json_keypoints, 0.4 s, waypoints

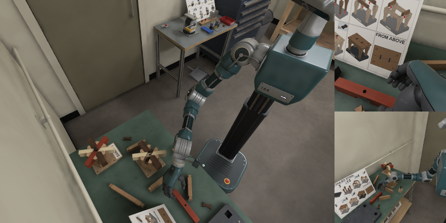R 588 -116 78, 12 47 -87, 97 -26 0, 46, tips 15 16 124, 21 77 125, 4 77 125, -13 77 121, -27 80 109. Camera 814 -43 978, -51 -35 -79, -59 80 3
{"arm": {"points": [573.4, -172.7, 182.6, 556.3, -107.7, 77.9, 619.9, -124.6, 77.7], "thumb": [15.1, 16.3, 124.3], "index": [21.0, 77.2, 125.5], "middle": [4.1, 76.9, 125.0], "ring": [-12.8, 76.8, 121.2], "little": [-27.3, 79.7, 108.7]}}

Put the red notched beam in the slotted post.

{"arm": {"points": [573.0, -175.2, 133.2, 556.6, -110.1, 28.4, 620.5, -127.1, 28.7], "thumb": [15.2, 16.3, 124.0], "ring": [-12.8, 76.7, 121.2]}}
